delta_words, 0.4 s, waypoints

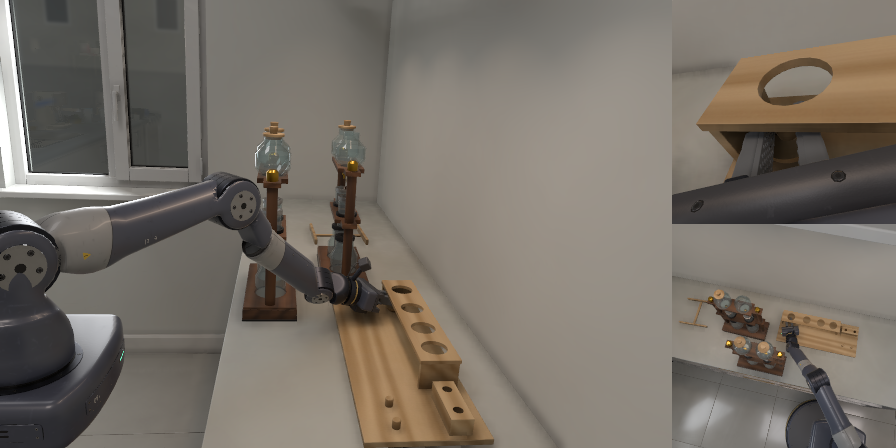R 178 537 1194, 87 29 39, 41 0 -91, 20. Base. Camera 1399, 2 28 96, 100 -5 0

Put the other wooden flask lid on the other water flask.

R left 13 up 3 near 6 tipaway 0 close 8 B500500500
